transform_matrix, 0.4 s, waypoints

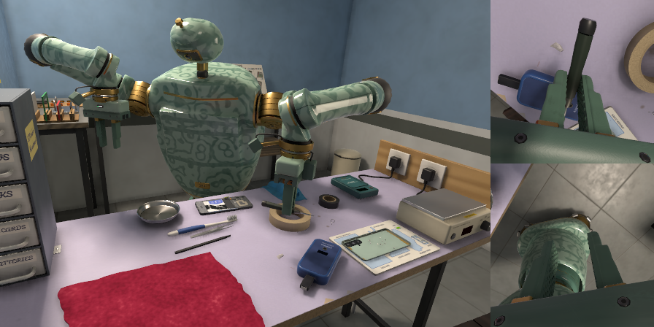R 410 -184 170, 0 -1 -100, 1 -100 1, 32. L 525 334 113, 1 -1 -100, -98 18 -1, 13. Base. Camera 1113 355 419, -92 -19 -34, -22 97 5
right matrix: 1.000 0.012 0.000 0.410 0.012 -1.000 -0.009 -0.184 0.000 0.009 -1.000 0.170; gripper: 0.032
left matrix: -0.183 -0.983 0.012 0.525 -0.983 0.182 -0.008 0.334 0.006 -0.013 -1.000 0.113; gripper: 0.013
base: 0.000 0.000 0.000

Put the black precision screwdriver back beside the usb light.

right matrix: 1.000 0.012 0.001 0.409 0.012 -1.000 -0.009 -0.184 0.000 0.009 -1.000 0.170
left matrix: -0.182 -0.983 0.012 0.524 -0.983 0.182 -0.008 0.334 0.006 -0.014 -1.000 0.114; gripper: 0.010
base: 0.024 -0.006 -0.063
